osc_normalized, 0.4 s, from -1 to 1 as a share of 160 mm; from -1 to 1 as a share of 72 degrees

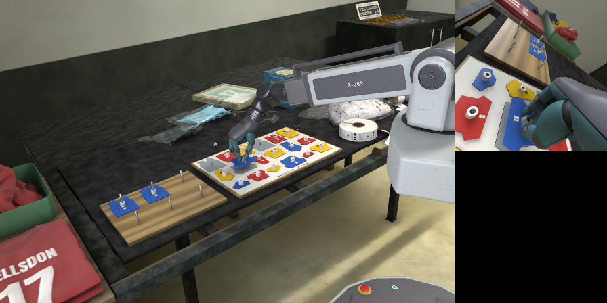R 616 -80 56, 0 0 -100, 74 67 0, 7, tips 15 37 122, 24 60 122, 6 58 123, -8 29 66, -17 31 59. Base. Camera 84 985 662, 43 -79 -44, -89 -45 -8

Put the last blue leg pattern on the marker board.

[0.000, 0.009, -0.002, 0.000, 0.000, 0.000, 1.00, 0.000, 0.000, 0.000, 0.000, 0.000, 0.000, 0.000, 0.000, 0.000, 0.000, 0.000, 0.000, 0.000, 0.000, 0.000, 0.000, 0.000, 0.000]
